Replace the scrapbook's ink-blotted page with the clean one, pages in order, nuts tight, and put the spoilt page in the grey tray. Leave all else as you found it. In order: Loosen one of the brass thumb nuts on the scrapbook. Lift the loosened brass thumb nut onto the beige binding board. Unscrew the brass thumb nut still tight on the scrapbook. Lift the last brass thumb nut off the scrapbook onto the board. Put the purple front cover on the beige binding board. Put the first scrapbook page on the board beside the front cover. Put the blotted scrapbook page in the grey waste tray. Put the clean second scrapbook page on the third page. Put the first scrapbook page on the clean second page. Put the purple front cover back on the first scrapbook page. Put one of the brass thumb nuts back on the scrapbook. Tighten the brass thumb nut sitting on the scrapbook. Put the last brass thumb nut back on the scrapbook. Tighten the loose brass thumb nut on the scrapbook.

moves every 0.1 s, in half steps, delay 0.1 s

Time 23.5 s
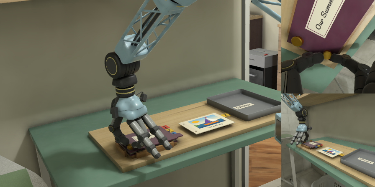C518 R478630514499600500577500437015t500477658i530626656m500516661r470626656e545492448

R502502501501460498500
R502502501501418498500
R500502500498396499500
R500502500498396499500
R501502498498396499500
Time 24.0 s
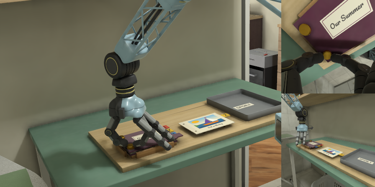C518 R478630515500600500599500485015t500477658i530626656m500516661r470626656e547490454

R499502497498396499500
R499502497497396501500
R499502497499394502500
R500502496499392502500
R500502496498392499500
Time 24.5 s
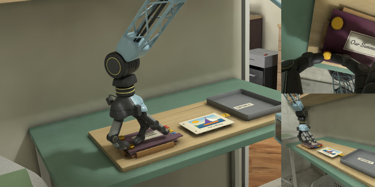C518 R478630515500600500572500569015t500478658i530626656m500516661r470626656e551485466

R500502496498392499500
R502502494498392499500
R502502494500392500500e515494541
R502502494498392499500
R503502493498392499500
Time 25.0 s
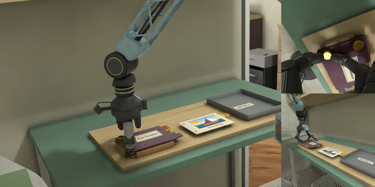C518 R478630515500600501487499599015t500478658i530626656m500516661r470626656e556483477

R503502493497392501500
R505502493497392501500
R504502495498390499500
R504502495498390499500
R504502495498392499500
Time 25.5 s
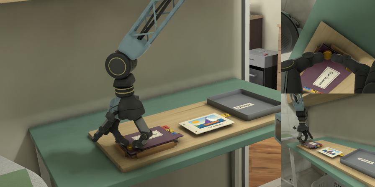C518 R478630515500600501412499547015t500478658i530626656m500517661r470626656e560483489

R506502496498392499500
R505502498498392499500
R505502498498392499500e515510543
R505502498499392497500
R505504498500392500500
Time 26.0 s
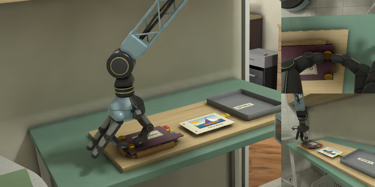C518 R478630515500600500410500457015t500478659i530626656m500516661r470626656e564484501

R504504500498392499500
R504502500498394499500
R502502501500396500500
R502502501500396500500
R502502501500396500500
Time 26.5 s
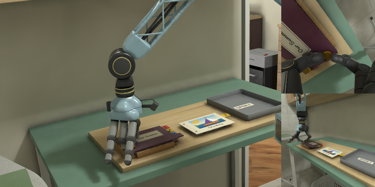C518 R478630514499600500481500402015t500478659i530626656m500516661r470626656e569488513

R501502503498396499500
R501502503498398499500
R499502502500398500500
R500502500500398500500
R500502500500400500500
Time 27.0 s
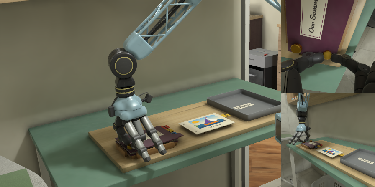C518 R479630515500600500565500424015t500478659i530626656m500516661r470626656e573494524

R499502502498400499500
R498502499498400499500
R498502499500412500500
R498502499500448500500
hold
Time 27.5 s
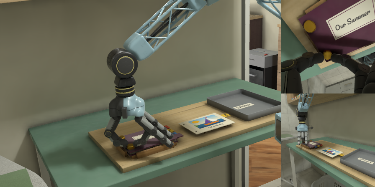C518 R479630515500600500600500495015t500478659i530626656m500516661r470626656e576501534

R498502499500498500500
hold
Rt500509496i500501499m500484492r500501499
Rt500504498m500493497
R498500499t500499500i500499500m500499500r500499500
R498500499500528500500m500501500
R498500499500566500500i500501499
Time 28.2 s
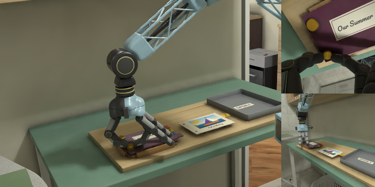C518 R479630515500600500600500498015t500478658i530625656m500516661r470626656e576502535

R499500497500592500500t500498500m500501500r500503497
R501500498500598500500t500497500m500502500
R502500501500598500500t500494500i500503497m500507500
R500500500500600500500t500493500i500501499m500509499r500504496
R500498500502602501500t500496500m500507499r500504496
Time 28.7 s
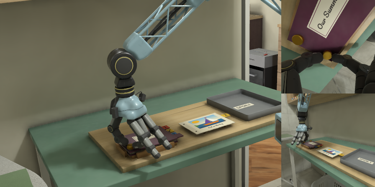C518 R478630515500600500574500433022t500475658i530624658m500520661r470621660e573496527

R500498500502602501500m500503499r500505496
R503498499500602500500r500503497
R502500501500602500500t500501500i500502498r500503497
R500500500501602498500t500501500
R500498500501602498500
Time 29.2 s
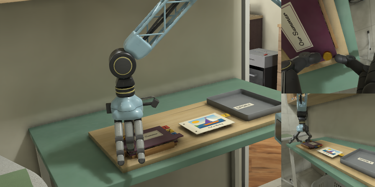C518 R478630515500600500493500400032t500471658i530623658m500526660r470624658e570489516

R500498500500604500500
R502498501502606501500
R503500499502606501500
R501500498500606500500
R502500501500606500500
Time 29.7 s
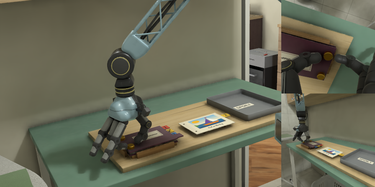C518 R478630515500600500416500445031t500472658i530623659m500526660r470625657e565485504

R500498500500606500500
R501498498500606500500
R501498498501606498500
R502500501501608498500
R500500500502608501500
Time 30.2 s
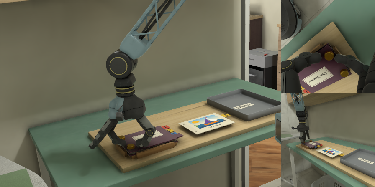C518 R479630515500600500406500535031t500472658i530623659m500526660r470625657e561483492

R502500501502606501500
R500500500502606501500
R500500500501606498500
R501500498500606500500
R500498500502606501500
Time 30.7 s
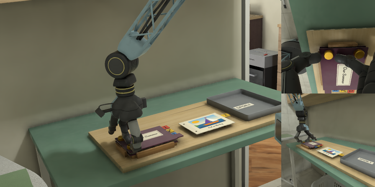C518 R478630515500600500474500597031t500472658i530623659m500526660r470625657e557483481

R502500501502608501500
R500500500501608498500
R500500500501606498500
R500498500500606500500
R501498498502604501500
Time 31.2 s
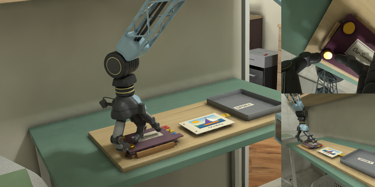C518 R478630515500600500563500578031t500472658i530623659m500526660r470625657e552484469

R502500501503602499500
R500500500501602498500e479520446
R500500500500602500500
R502500501502602501500
R502500501503602499500
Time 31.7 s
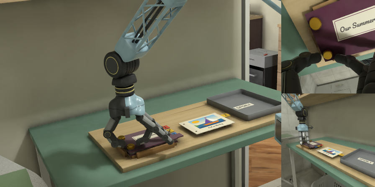C518 R478630514500600499600500497031t500472658i530623659m500526660r470625657e548488457

R500500500501598498500
R500500500500566500500
R502500501500528500500
hold
hold
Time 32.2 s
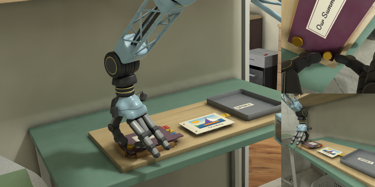C518 R478630514500600500577500436031t500472658i530623659m500526660r470625657e545492448

R498500499t500501500i500502498m500499500
R499502497t500505500m500495500
R499502497
Rt500504500m500495500
Rt500503500m500495500
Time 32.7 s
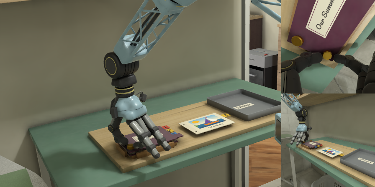C518 R478630514500600500578500437025t500475658i530622660m500523660r470625657e545493448

Rt500503500m500495500
Rt500503500m500495500
Rt500498499m500495500
Rt500500499m500499500
Rt500504498i500501499m500494497r500497503
Rt500508497i500497502m500489494r500493506
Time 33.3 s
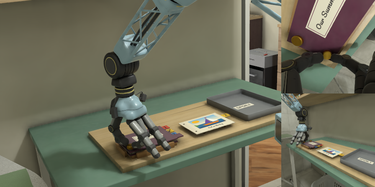C518 R478630514500600500578500437017t500476658i530622660m500516660r470625657e545492448

Rt500510495i500494505m500485491r500493506
Ri500493506r500492506
Ri500504497r500507494
Ri500503497r500508493
Ri500503497
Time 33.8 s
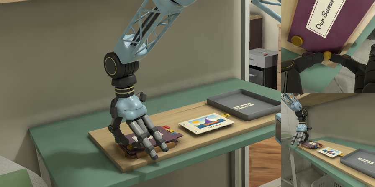C518 R478630514500600500578500437016t500477658i530615666m500517660r470618662e545492448

Ri500503497r500503497
Ri500504497
Ri500504497
hold
hold
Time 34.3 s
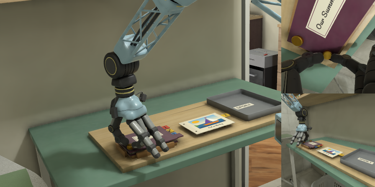C518 R478630514500600500578500437016t500477658i530616664m500517660r470626656e545492448

hold
hold
R500500500500460500500
R502502501500420500500
R500500500500398500500
R500500500500396500500
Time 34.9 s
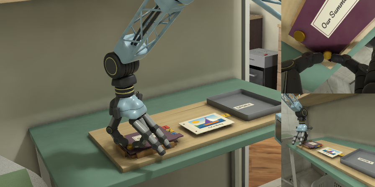C518 R478630514500600500591500459016t500477658i530617664m500517660r470626656e546491452

R500500500498396499500
R500500500498396499500
R499502497497396501500
R499502497499396502500
R499500497499394502500
